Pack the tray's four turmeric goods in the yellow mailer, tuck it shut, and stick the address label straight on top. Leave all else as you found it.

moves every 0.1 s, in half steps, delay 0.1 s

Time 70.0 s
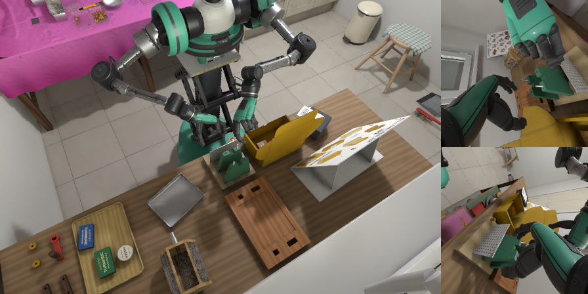C557 R497727405529582450586501551076t515501624i524592625m506592625r490541566l479539560e390692454 L532707397542582461568500573068t515494624i524412625m506412625r490460566l478461560e589682488

B507464483
B508458480
B509452478
B510447475
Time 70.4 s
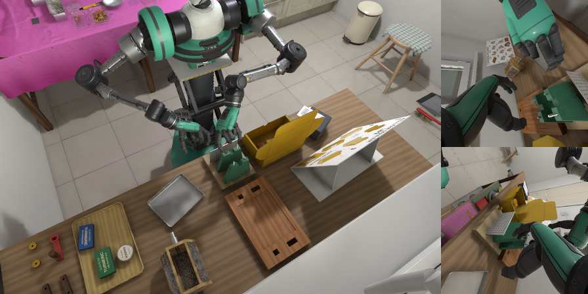C557 R478727394527582449589500547076t515501624i524592625m506592625r490541566l479539560e375692450 L513708385540582459572500569068t515494624i524412625m506412625r490460566l478461560e575682474

B511443473
B511440472
B511437471
B512435470
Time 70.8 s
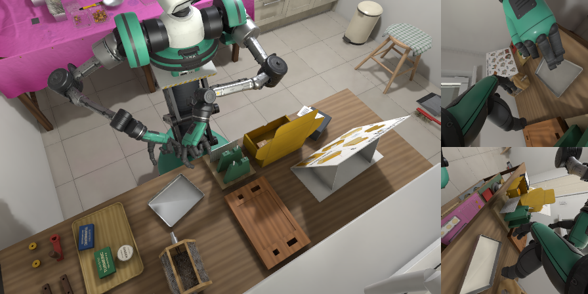C557 R449727380522582447592500539076t515501624i524592625m506592625r490541566l479539560e350692443 L483708368536582456577500564068t515494624i524412625m506412625r490460566l478461560e552682452

B512435469
B512435469
B512435470
B511437471
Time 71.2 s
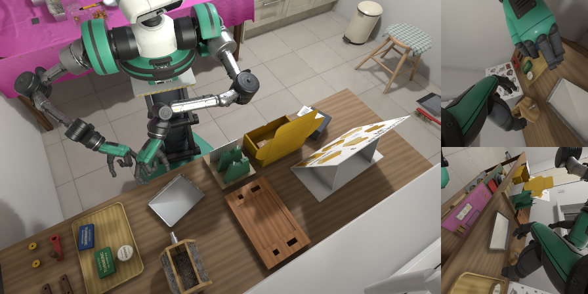C557 R413727367518582445595500531076t515501624i524592625m506592625r490541566l479539560e321692439 L446708352532582453583500556068t515494624i524412625m506412625r490460566l478461560e523682429

B511440472
B510444473
B510448476
B509454478
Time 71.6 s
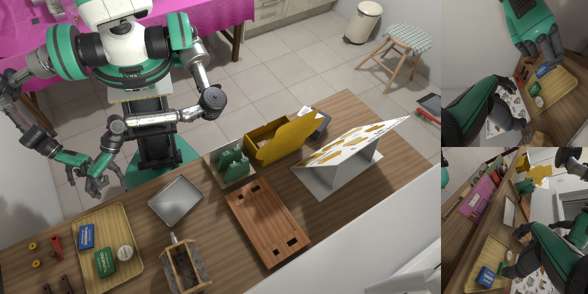C557 R379727358513582444597500523076t515501624i524592625m506592625r490541566l479539560e294692437 L410708340528582450587500549068t515494624i524412625m506412625r490460566l478461560e493682410

B508459481
B507466484
B505472487
B504480490
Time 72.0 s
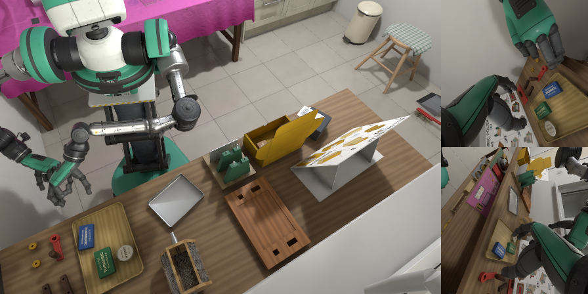C557 R355727353510582443599500517076t515501624i524592625m506592625r490541566l479539560e275692438 L385708333525582449590499544068t515494624i524412625m506412625r490460566l478461560e472682398

B503487494
hold
hold
hold
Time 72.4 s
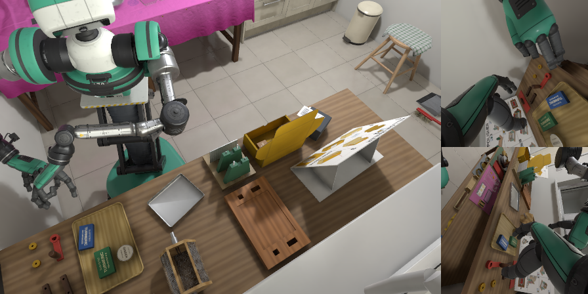C557 R347727352509582443599500515076t515501624i524592625m506592625r490541566l479539560e268692438 L376708331524582448591499542068t515494624i524412625m506412625r490460566l478461560e465682395

hold
hold
hold
hold
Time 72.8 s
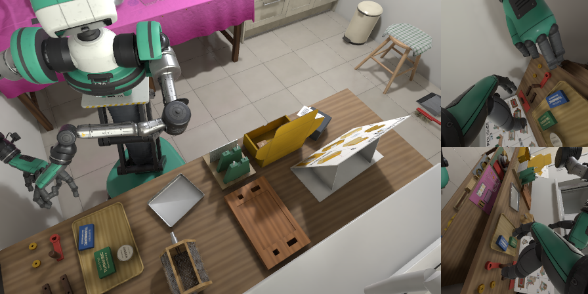C557 R348727352508582443599500515076t515501624i524592625m506592625r490541566l479539560e268692438 L377707332524582448591500542068t515494624i524412625m506412625r490460566l478461560e465682395

hold
hold
L508514490
L514532477
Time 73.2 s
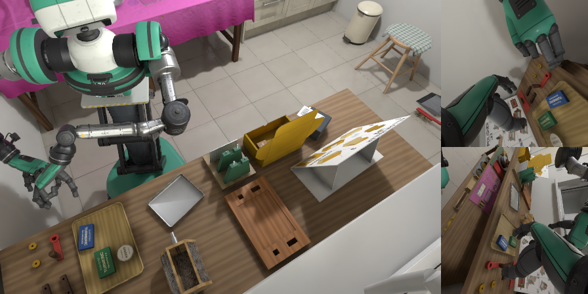C557 R347727352508582443599500515076t515501624i524592625m506592625r490541566l479539560e268692438 L377707332524582448591500542068t515494624i524412625m506412625r490460566l478461560e465682395

L525552464
L533566454
L539572448
L538574448
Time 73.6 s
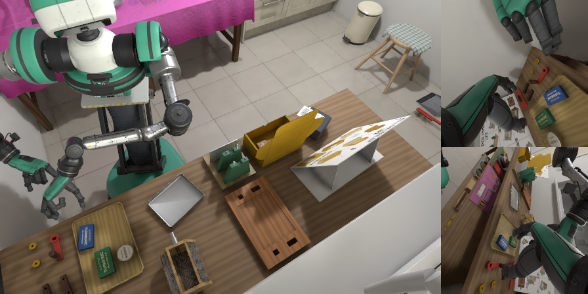C557 R347727352508582443599500515076t515501624i524592625m506592625r490541566l479539560e268692438 L382718324524582448591499542068t515494624i524412625m506412625r490460566l478461560e467686397

L538574448498498501500
L538574448
L536574449
L534568451
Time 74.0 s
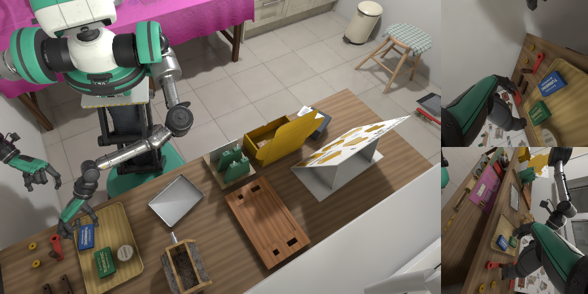C557 R347727352508582443599500515076t515501624i524592625m506592625r490541566l479539560e268692438 L390734313525582448590500543068t515494624i524412625m506412625r490460566l478461560e467691399

L527554462e487508499
L518536474e491502498
L509516487
L501504498
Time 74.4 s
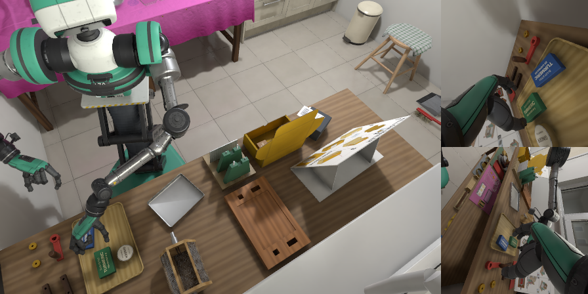C557 R347727352508582443599500515076t515501624i524592625m506592625r490541566l479539560e268692438 L396746304525582448590500543068t515494624i524412625m506412625r490460566l478461560e464693399

hold
hold
hold
hold
L504518493501498502500
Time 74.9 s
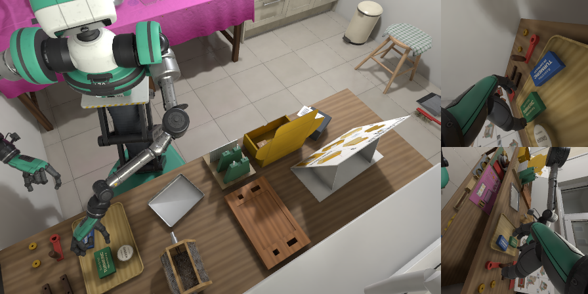C557 R347727352508582443599500515076t515501624i524592625m506592625r490541566l479539560e268692438 L397747304525582448590500543068t515494624i524412625m506412625r490460566l478461560e464694399

L508538483
L509546481
L508544483
L506542490
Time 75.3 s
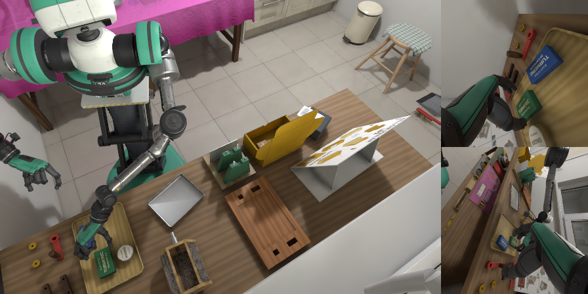C557 R347727352508582443599500515076t515501624i524592625m506592625r490541566l479539560e268692438 L398753301524582448590500543068t515494624i524412625m506412625r490460566l478461560e461696399

L503538495
L501534498
L500528500
L500516500
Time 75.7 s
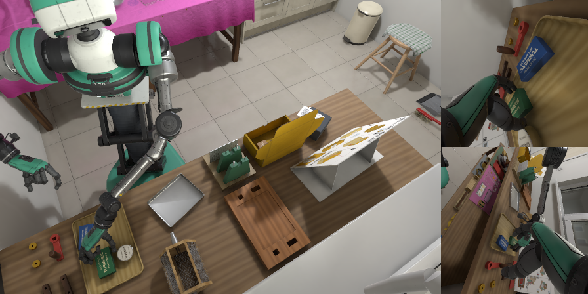C557 R347727352508582443599500515076t515501624i524592625m506592625r490541566l479539560e268692438 L399762300524582448590500543068t515494624i524412625m506412625r490460566l478461560e457698399

L500506500
hold
hold
Lt500496500i501503500m500503500
